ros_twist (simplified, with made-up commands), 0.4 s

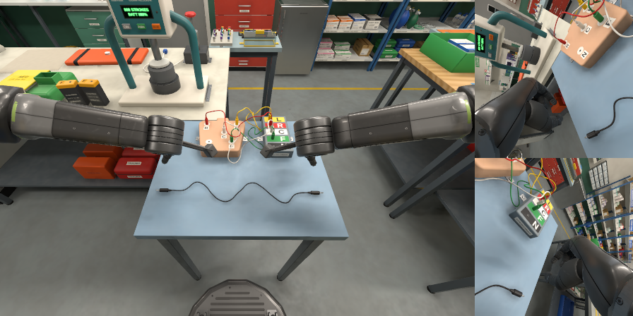R 456 -222 111, 0 -43 -90, 100 -5 2, 11, tips 15 28 124, 15 65 126, 6 43 74, -10 40 66, -21 39 59. L 464 212 112, 2 43 -90, -100 -2 -3, 12, tips 15 -28 124, 15 -66 125, 6 -43 74, -10 -40 66, -21 -39 60. Base. Head 0 49. Camera 74 0 558, 65 0 -76, 0 -100 0

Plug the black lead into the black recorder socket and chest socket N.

right_twist: {linear: {x: -0.113, y: -0.032, z: -0.108}, angular: {x: -0.75, y: 0.04, z: 0.00}}
right_gripper: {position: 0.011}
right_thumb: {thumb_x: 0.000, thumb_y: 0.000, thumb_z: 0.000}
right_index: {index_x: 0.000, index_y: 0.000, index_z: 0.000}
right_middle: {middle_x: 0.000, middle_y: 0.000, middle_z: 0.000}
right_ring: {ring_x: 0.000, ring_y: 0.000, ring_z: 0.000}
right_little: {little_x: 0.000, little_y: 0.000, little_z: 0.000}
left_twist: {linear: {x: -0.114, y: 0.028, z: -0.108}, angular: {x: 0.73, y: 0.03, z: -0.02}}
left_gripper: {position: 0.012}
left_thumb: {thumb_x: 0.000, thumb_y: 0.000, thumb_z: 0.000}
left_index: {index_x: 0.000, index_y: 0.000, index_z: 0.000}
left_middle: {middle_x: 0.000, middle_y: 0.000, middle_z: 0.000}
left_ring: {ring_x: 0.000, ring_y: 0.000, ring_z: 0.000}
left_little: {little_x: 0.000, little_y: 0.000, little_z: 0.000}
cmd_vel: {linear: {x: 0.000, y: 0.000}, angular: {z: 0.000}}
head: {pan: 0.00, tilt: 0.00}
